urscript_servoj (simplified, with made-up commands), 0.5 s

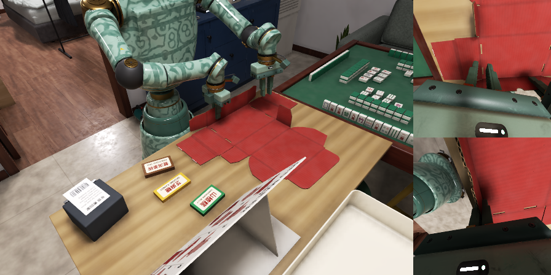R joints 79 18 -93 95 100 -99 22, 447 -36 812, 0 0 -100, 100 -5 0, 3. L joints 58 16 -43 88 97 -141 78, 551 133 885, 10 -1 -100, -33 -94 -2, 19. Torso joints 296. Base. Camera 1080 -636 1442, -58 49 -65, 68 73 -5
right: servoj([1.3747, 0.3122, -1.6260, 1.6497, 1.7453, -1.7238, 0.3754])
right: rq_move(249)
left: servoj([1.0200, 0.2833, -0.7439, 1.5280, 1.6868, -2.4670, 1.3677])
left: rq_move(212)
set_torso([0.296])
set_base([0.000, 0.000, 0.0000])

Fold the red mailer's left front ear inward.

right: servoj([1.3729, 0.3127, -1.6250, 1.6488, 1.7443, -1.7216, 0.3714])
right: rq_move(255)
left: servoj([1.0060, 0.5633, -0.9330, 1.9280, 1.9862, -2.4552, 1.3521])
left: rq_move(239)
